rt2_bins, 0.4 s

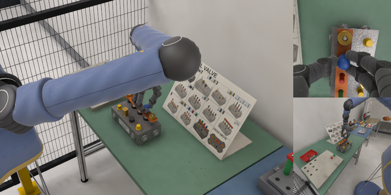R 623 -261 124, 0 0 -100, -99 12 0, 11, tips 0 -18 176, 15 16 177, -15 16 178. Base. Camera -191 -1191 1174, 51 59 -63, 75 -66 0

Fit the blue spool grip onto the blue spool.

0 128 128 128 128 128 128 224 128 116 132 128 138 130 128 140 131 128 128 128
